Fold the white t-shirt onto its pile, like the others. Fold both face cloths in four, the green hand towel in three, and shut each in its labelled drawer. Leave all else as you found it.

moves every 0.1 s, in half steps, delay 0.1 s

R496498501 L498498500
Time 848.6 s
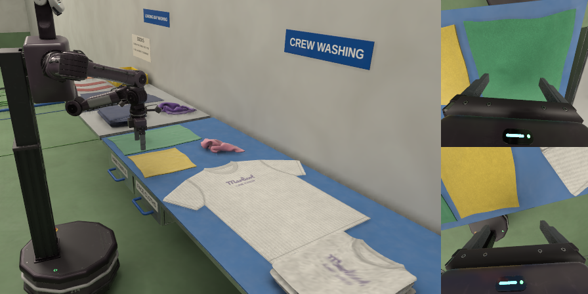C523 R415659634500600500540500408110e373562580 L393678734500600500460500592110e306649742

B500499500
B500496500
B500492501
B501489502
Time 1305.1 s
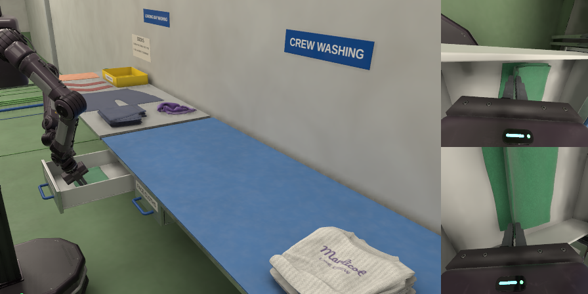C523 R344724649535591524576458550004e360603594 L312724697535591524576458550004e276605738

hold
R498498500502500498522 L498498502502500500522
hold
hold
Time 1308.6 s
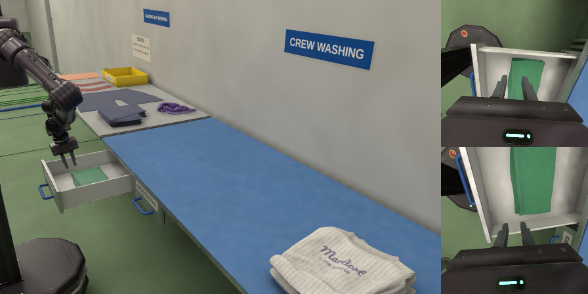C523 R328691641515598510582482554028e363590576 L302687697511599508582486556046e257596756

R436500481505498495500e509506527 L476472535500496500527
R440502484505500495500e515510548 L477472532
R443504486505500493500 L479472532500498500500
R443508490505500493500 L479472532500496500500
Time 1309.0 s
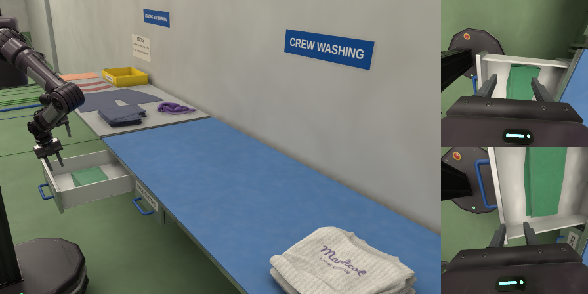C523 R315691637518597513581478554038e365591581 L298682703511599508581486558080e251592760

R448512493507500493500 L479472532500496500500
R459514495505500493500 L482478524
R467518500503500493500e477534541 L487484517500498500500
R473520499503500495500e462544503 L490486514
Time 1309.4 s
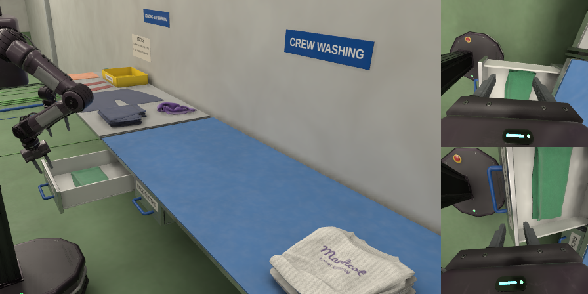C523 R305694636524596517580471553038e365597601 L294676710511599508579486559080e244586764

R477518496503500495500e452548484 L492486512
R475526496505500493500e443550490 L488482514500498500500
R467542500506500491500e432554506 L485478521
R464552502508500490500e430552504 L482478525500498498500
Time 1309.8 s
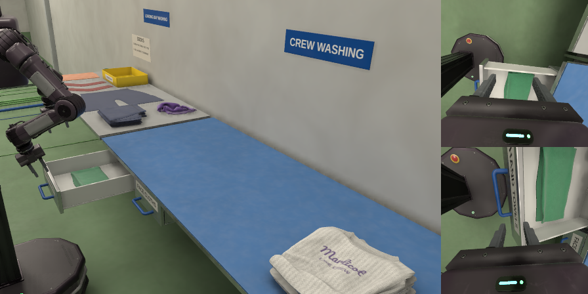C523 R299699636528594519578467552038e355608601 L292673714511599508578486561080e240582766

R470554505507500493500e434542485 L482480525500496500500
R478556504505500493500e439532466 L486482523
R486560500505500495500e438524460 L489484518500498500500
R489558498504500497500e445518463 L490486514
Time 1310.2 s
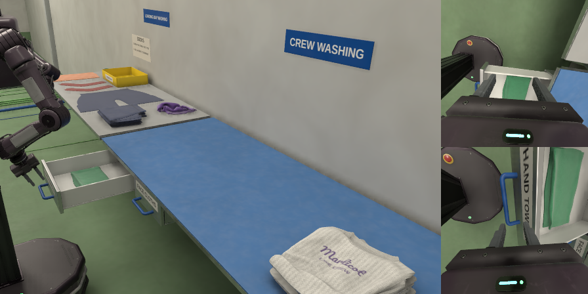C523 R292713637534591523576459550038e335619596 L288668720511599508577486562080e231575768

R493544497502500498500e458512471 L492490512
R498528498e473506483 L495496507
Re490502492
hold
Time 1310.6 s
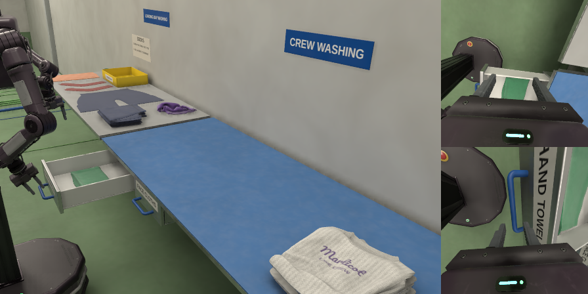C523 R291722637536590524575457550038e329621592 L287666723512599508577486563080e229573768

L499498496
hold
hold
R497500496
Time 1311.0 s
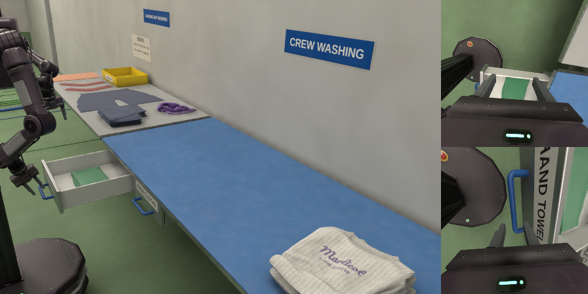C523 R291722637535590524575457550038e329621592 L287666723511599508577486563080e229573768

R499500496 L499500496
hold
R500500498
hold
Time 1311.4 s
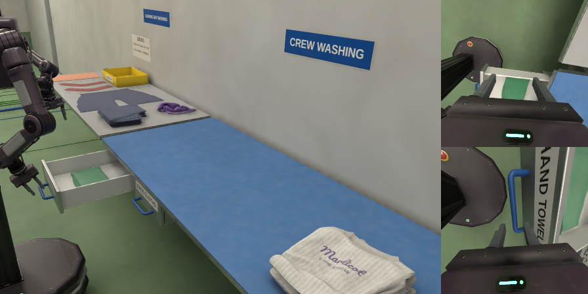C523 R291722637535590524575457550038e329621592 L287666722511599508577486563080e229574768

hold
R502508500502500498500
R507516503e486502492
R509522506e483502487
R511528506502500498500e485502495
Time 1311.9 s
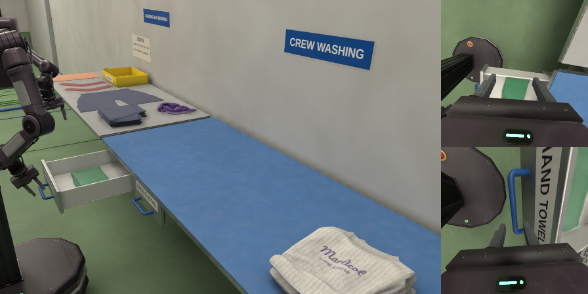C523 R292725638536590525575456550038e326621590 L287666722511599508577486563080e229573768

R512530508
R512528508
R509522506502498500500
R507514503
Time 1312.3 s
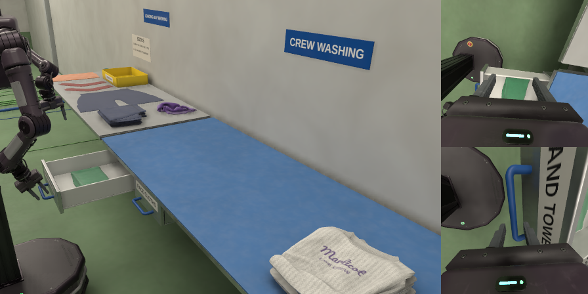C523 R295731640537589526574455549038e324622592 L287666722511599508577486563080e229573768

R502506502
hold
R500500498
hold
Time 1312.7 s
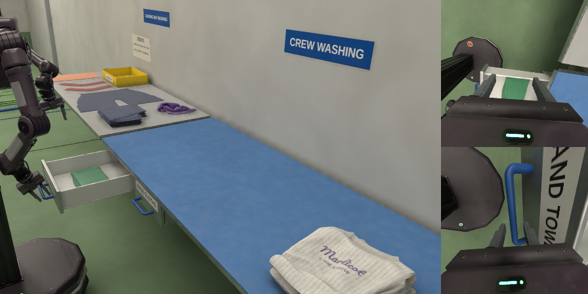C523 R296733641537589526574454550038e323622592 L287666722511599508577486563080e229573768

hold
hold
R500500498500500500496
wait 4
R500498498500500500496
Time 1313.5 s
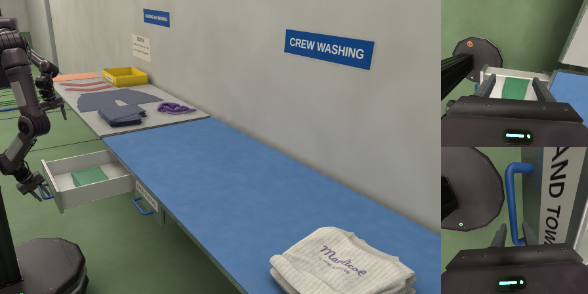C523 R296733640537589526574455550034e323622592 L287666722511599508577486563080e229573768

hold
R500500498502500498496
hold
R498500498500500500496
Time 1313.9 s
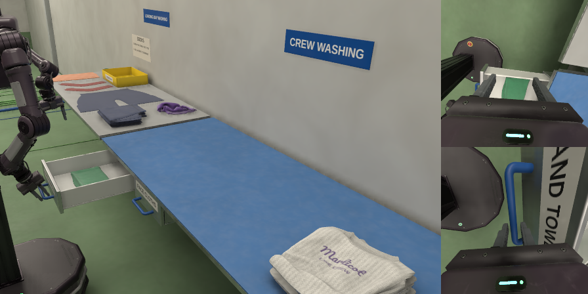C523 R296733640538589527574454549026e323622592 L287666722511599508577486563080e229573768

hold
R500498498500502500496
hold
R500500498500500500496
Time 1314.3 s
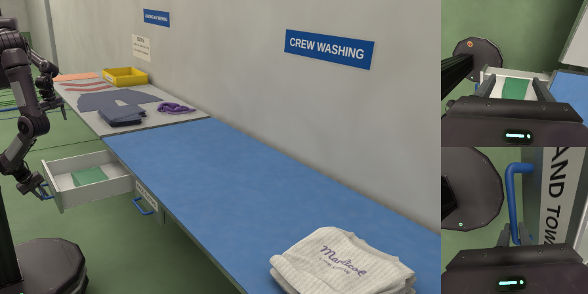C523 R295732640538589526574454549018e323622592 L287666722511599508577486563080e229573768

hold
R500500498500500500496
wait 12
R509500505502500500500
R518500511502500498500
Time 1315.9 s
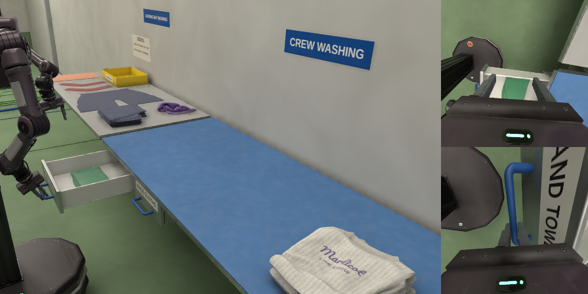C523 R296732640538589526574454549014e323622592 L287666722511599508577486563080e229573768

R532500521503500495500
R539500526505500495500
R541500527505500495500
R541500527505500493500 L500498498
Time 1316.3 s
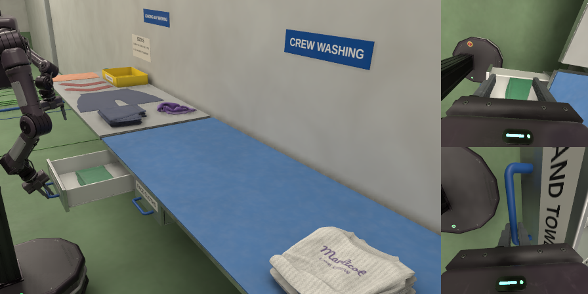C523 R303732645540587528572451548014e326622593 L287666722511599508577486563080e229573768

R541498527505500493500
R541498527505500493500
R541498527505500493500
R541498527505500493500
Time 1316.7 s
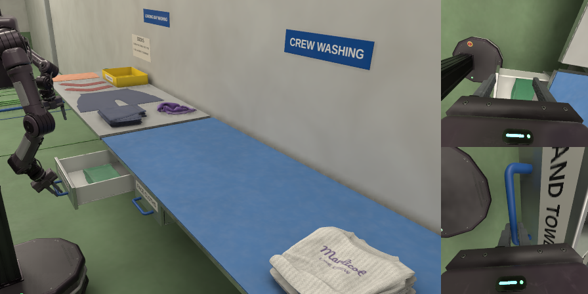C523 R311732651544584531570446547014e328622595 L287666722511599508577486563080e229573768

R541498527507500493500e513498516
R541498527507500493500
R541498527505500493500
R541498525505502493500
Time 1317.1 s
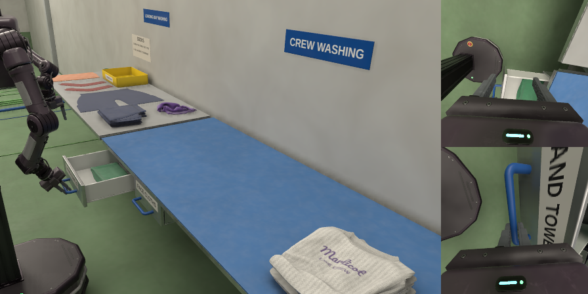C523 R319732656547581533568442545014e330621597 L287666722511599508577486563080e229573768

R541498527507502493500
R541498527507500493500
R539498526505500493500
R539498524505502493500
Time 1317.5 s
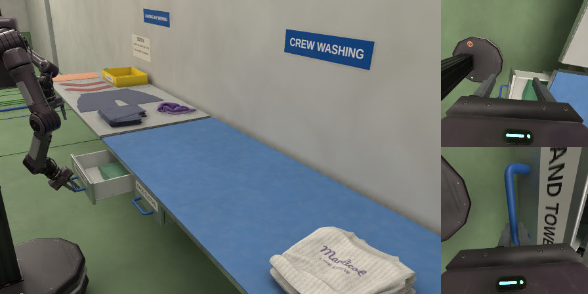C523 R328732662551578536565437543014e331621599 L287666722511599508577486563080e229573768

R539496526507502493500
R539496526507500493500
R539496526505502493500
R537496524505502493500e504500522
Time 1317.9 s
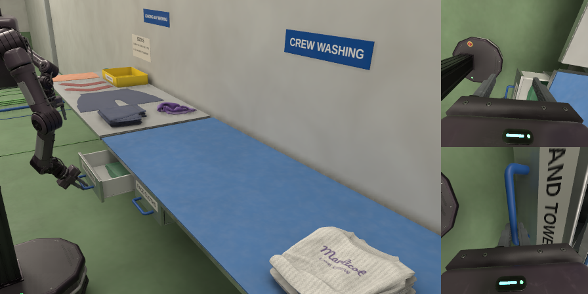C523 R336732667555574539562433541014e331621602 L287666722511599508577486563080e229573768

R537496524507500493500
R539496526507500493500
R537496524505502493500
R537496524505502493500
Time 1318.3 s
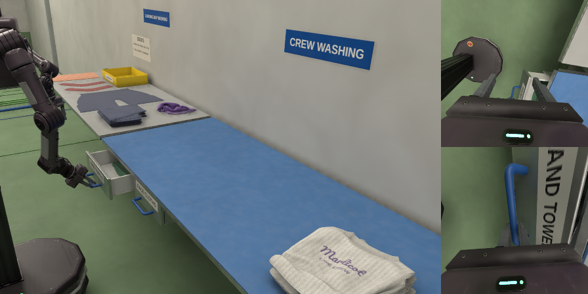C523 R346732674559569542558428538014e331621607 L287666722511599508577486563080e229573768

R537496524505502495500
R537496524505500495500
R537496524505500495500
R537496524505502495500
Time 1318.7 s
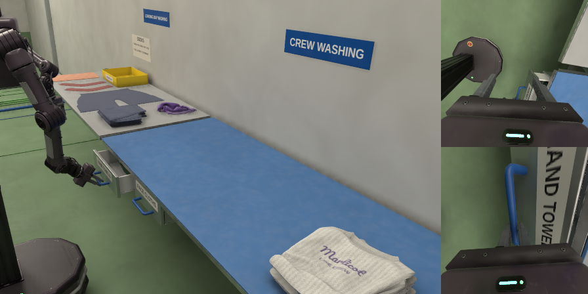C523 R353732678561566543555425536014e331621610 L287666722511599508577486563080e229573768

R537496524503502495500
R534496522503502495500
R525496518505502495500
R516496511
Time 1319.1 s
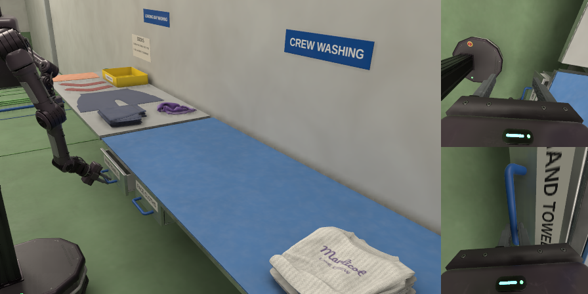C523 R362732684564563545552422535014e329621615 L287666722511599508577486563080e229573768

R507496503
hold
hold
R502496500
R505496503
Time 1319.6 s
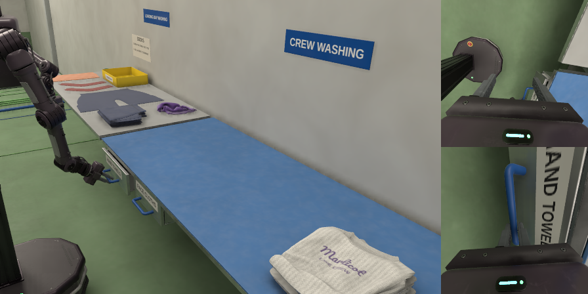C523 R363732685564562545552422534014e328621617 L287666722511599508577486563080e229573768

R507496505
R509496506502500498500
R509496506
R509496505
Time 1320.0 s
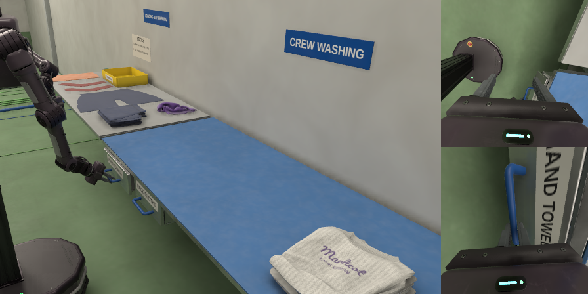C523 R365732686565562545551421534014e328621618 L287666722511599508577486563080e229573768

R509496505
R511496506502502500500
R511496506
R509494505
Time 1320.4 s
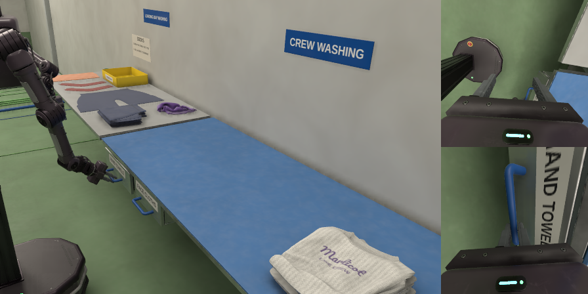C523 R368732688565561545551421534014e327621620 L287666722511599508577486563080e229573768

R507494503
R507494503502500498500
R505494503
R504494501
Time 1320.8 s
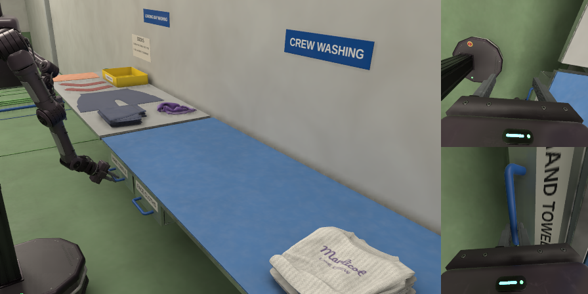C523 R369732689565561545551421534014e326621622 L287666722511599508577486563080e229573768

R509494505502502500500
R513494506
R500496498502500500500
hold
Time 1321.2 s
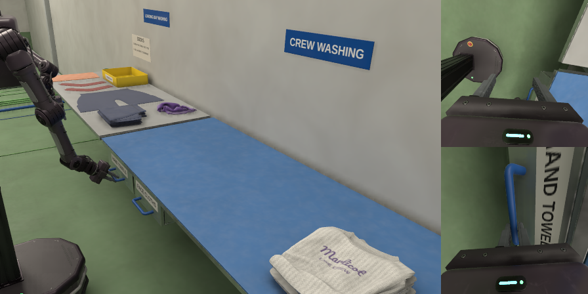C523 R369732689565561545551421534014e326621623 L286666722511599508577486563080e229573768

hold
hold
hold
hold
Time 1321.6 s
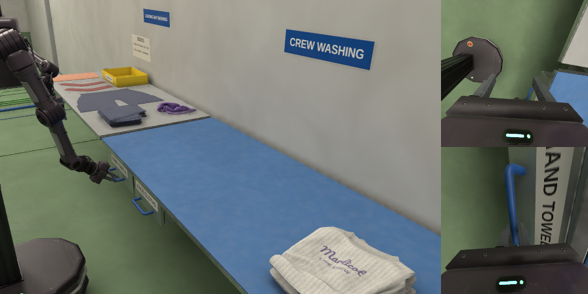C523 R369732689565561545551421534014e326621622 L287666722511599508577486563080e229573768

R500494500502502500531
hold
hold
hold
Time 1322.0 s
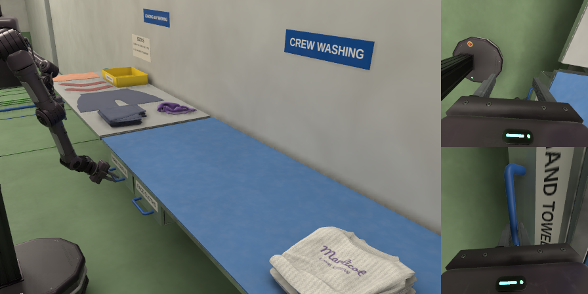C523 R370731689566560545551420533022e326621622 L287666722511599508577486563080e229573768

hold
hold
hold
hold
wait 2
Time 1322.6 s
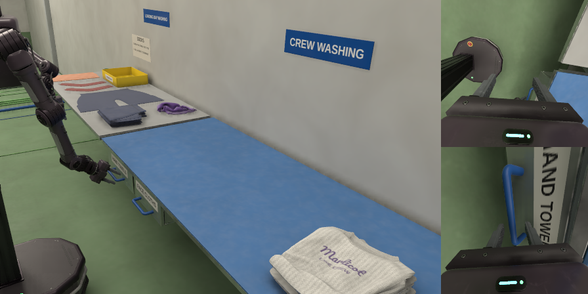C523 R369731689566561545551420532045e326621622 L287666722511599508577486563080e229573768

R495496495
R483486487
R474474478502500498500
R465464472
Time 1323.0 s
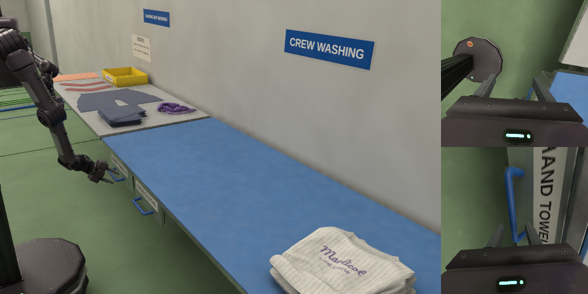C523 R367729688566560545551420532045e329621619 L287666722511599508577486563080e229573768

R457460465500502502500
R458460459498506511500
R461462452497508519500
R468460447496510525500e553470430
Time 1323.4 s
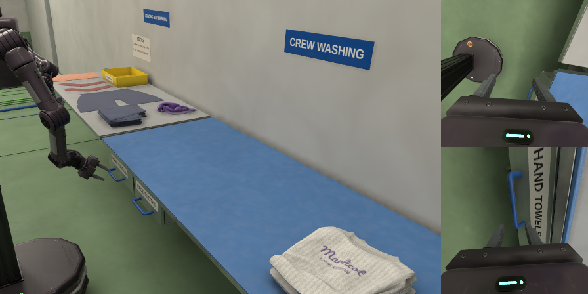C523 R357720678562566542558425531045e340618603 L287666722511599508577486563080e229573768

R473460442497510527500e548464428
R480462443497512527500e538464428
R482464444496514525500
R484460446500518524500
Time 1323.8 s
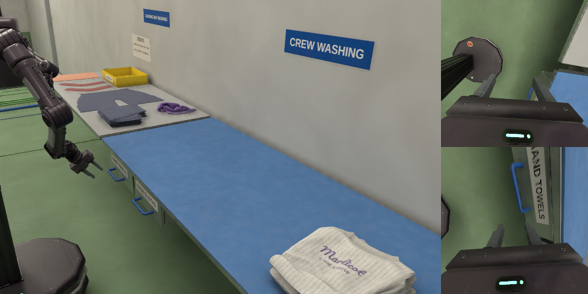C523 R352712667552578535573438528045e348612590 L287666722511599508577486563080e229573768

R487460449502522522500
R491462451502524522500
R491462451502524522500
R494462452502524522500
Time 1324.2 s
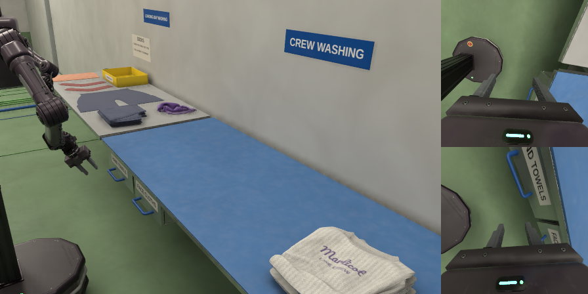C523 R349702655542587527588454512045e350602572 L287666722511599508577486563080e229573768

R494466454502524522500
R497468458502526522500
R497470462502526522500
R498472464501526518500
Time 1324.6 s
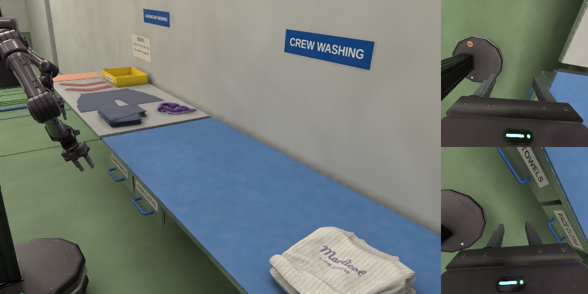C523 R349696647533592522594468495045e350595563 L287666722511599508577486563080e229573768

R498474466501528516500
R498476468501530516500
R499476470501530516500
R499478472501528516500
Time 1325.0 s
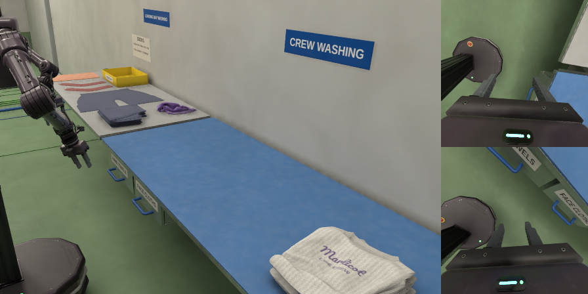C523 R348690639525595517594480474045e348589556 L287666722511599508577486563080e229573768

R502482475499526514500
R501486482498520511500
R500492490499514506500
R499496494
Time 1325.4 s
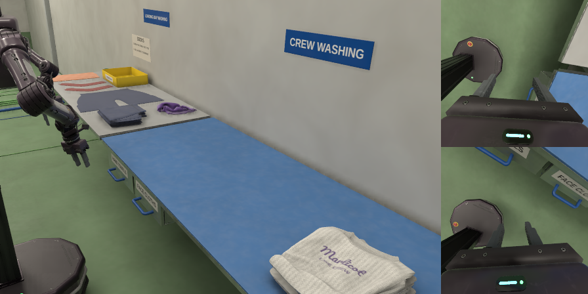C523 R349686635518597513590489458045e348585553 L287666722511599508577486563080e229573768

hold
hold
hold
hold
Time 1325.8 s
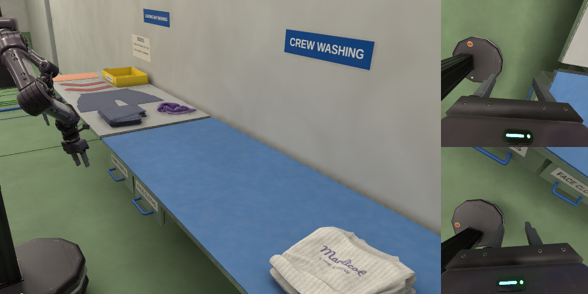C523 R349686634518598512589489456045e348585553 L287666722511599508577486563080e229573768

hold
hold
hold
hold
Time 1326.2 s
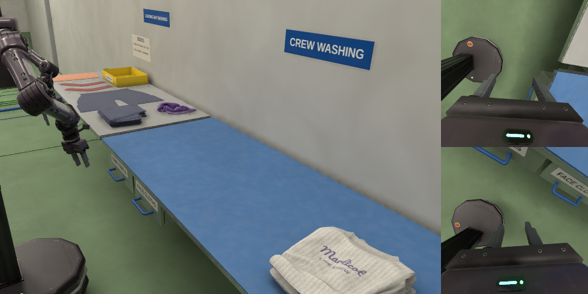C523 R349686634518598512589489456045e348585553 L287666722511599508577486563080e229573768

done
